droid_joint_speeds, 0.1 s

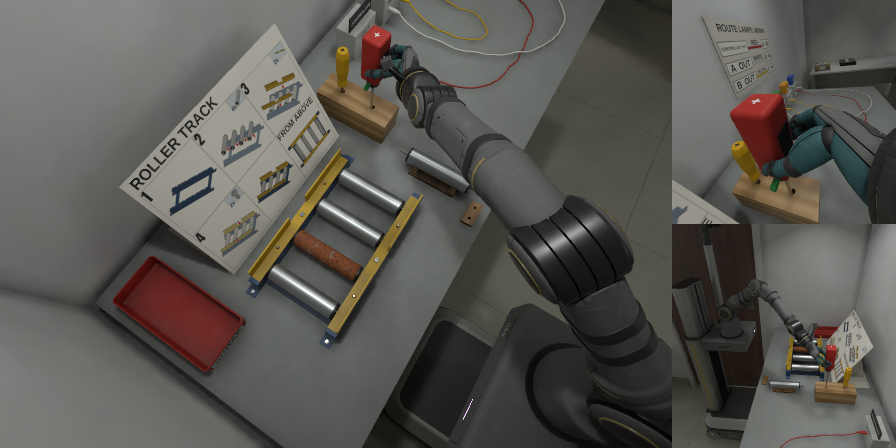R joints 5 48 -34 81 38 -3 58, 637 -341 222, 81 -4 -58, -5 -100 0, 37, tips 12 12 106, 19 62 106, 3 62 106. Torso joints 556. Base. Camera 402 176 813, 19 -30 -94, -84 -54 0

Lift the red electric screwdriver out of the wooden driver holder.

[-1.58, 0.81, -1.61, 0.43, 0.62, 0.55, 1.02, 0.73, 0.000, 0.000, 0.000, 0.000, 0.000, 0.000, 0.000, 0.000, 0.000, 0.000, 0.000, 0.000, 0.00]
